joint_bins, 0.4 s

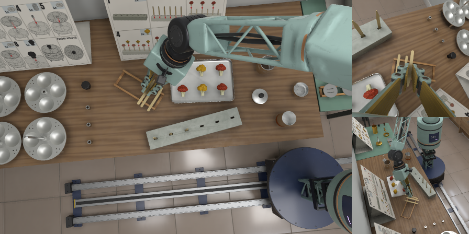R joints 41 54 81 39 38 55, 867 -546 930, 42 15 -90, 76 -60 26, 9. Torso joints 157. Base. Camera 788 -314 1807, -1 -13 -99, -99 10 0

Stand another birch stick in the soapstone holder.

114 99 191 162 46 77 9 128 128 128 128
